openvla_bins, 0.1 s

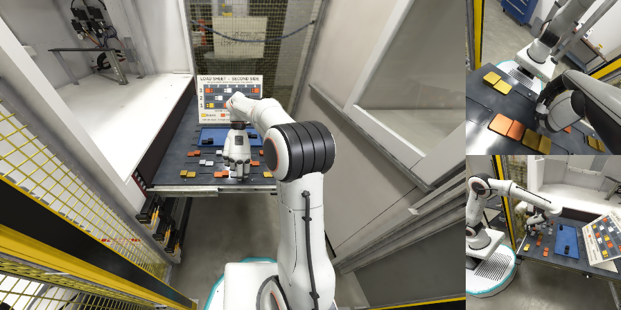R 40 77 704, -1 75 66, -1 66 -75, 25, tips 21 44 176, 34 90 178, 9 90 177, -14 61 80, -31 59 72. Base. Head 0 42. Camera 562, 0 -74 -67

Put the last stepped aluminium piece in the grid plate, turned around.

128 128 128 128 128 128 49 128 128 128 128 128 128 128 129 128 128 128 128 128 128 128 128 128 128 128 128
